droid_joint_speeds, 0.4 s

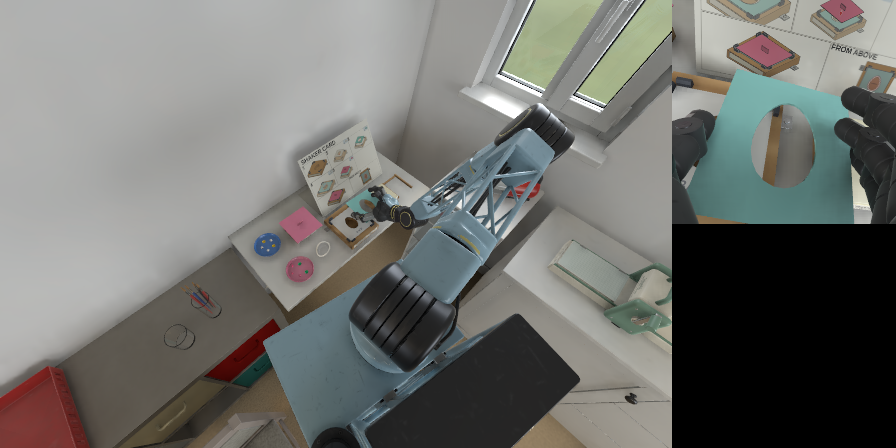R joints 75 78 23 112 -62 -39 57, 584 -348 116, 82 13 -55, 25 -95 16, 108, tips 0 -74 176, 30 58 178, 0 57 178, -30 76 178. Torso joints 816. Camera 0 167 1134, 46 -28 -84, -52 -85 0

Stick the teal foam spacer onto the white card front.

[-0.11, 0.18, -0.06, 0.14, 0.28, -0.23, -0.39, 0.32, 0.000, 0.004, -0.001, 0.000, -0.004, 0.000, 0.000, 0.000, 0.000, 0.000, -0.006, -0.002, 0.005]
